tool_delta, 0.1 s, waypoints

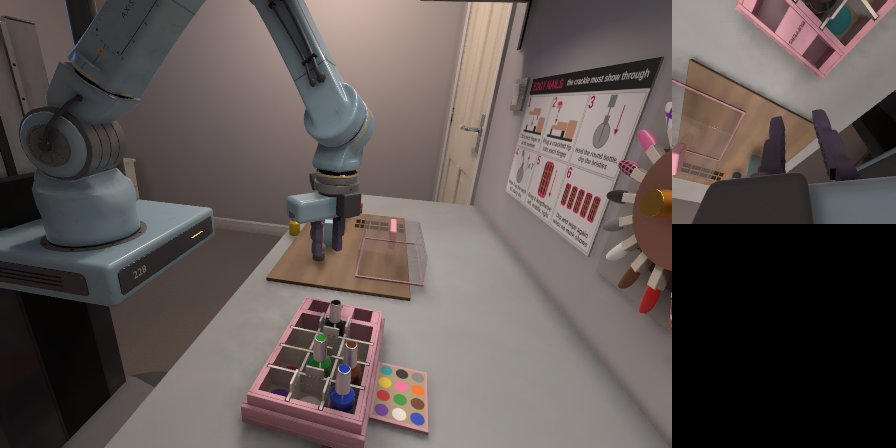R 10 221 487, 2 100 0, -82 1 -57, 27. Base. Camera 342, 2 36 93, 100 -6 0

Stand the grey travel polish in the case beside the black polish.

R454475500501500500500 B500500500
